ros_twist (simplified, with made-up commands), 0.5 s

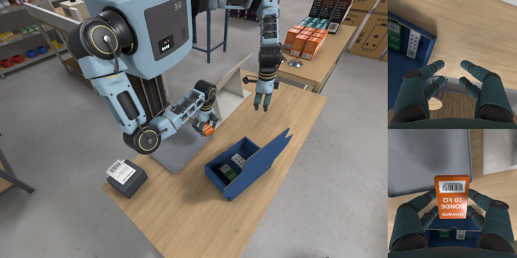R 225 23 918, 0 -1 -100, 31 95 -1, 49, tips 18 -33 130, 19 33 131, -19 33 131, -19 -32 131. L 424 177 1028, 10 0 -99, -10 99 -1, 28, tips 19 22 131, 19 -22 131, -19 -22 131, -19 22 131. Base. Camera 522 -482 1566, -39 54 -74, 84 53 -6

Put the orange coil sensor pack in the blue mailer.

right_twist: {linear: {x: 0.198, y: -0.092, z: -0.002}, angular: {x: 0.00, y: -0.01, z: -0.06}}
right_gripper: {position: 0.035}
right_thumb: {thumb_x: 0.000, thumb_y: 0.000, thumb_z: 0.000}
right_index: {index_x: 0.000, index_y: 0.000, index_z: 0.000}
right_middle: {middle_x: 0.000, middle_y: 0.000, middle_z: 0.000}
right_ring: {ring_x: 0.000, ring_y: 0.000, ring_z: 0.000}
left_twist: {linear: {x: 0.000, y: 0.000, z: 0.000}, angular: {x: 0.00, y: 0.00, z: 0.00}}
left_gripper: {position: 0.028}
left_thumb: {thumb_x: 0.000, thumb_y: 0.000, thumb_z: 0.000}
left_index: {index_x: 0.000, index_y: 0.000, index_z: 0.000}
left_middle: {middle_x: 0.000, middle_y: 0.000, middle_z: 0.000}
left_ring: {ring_x: 0.000, ring_y: 0.000, ring_z: 0.000}
cmd_vel: {linear: {x: 0.000, y: 0.000}, angular: {z: 0.000}}
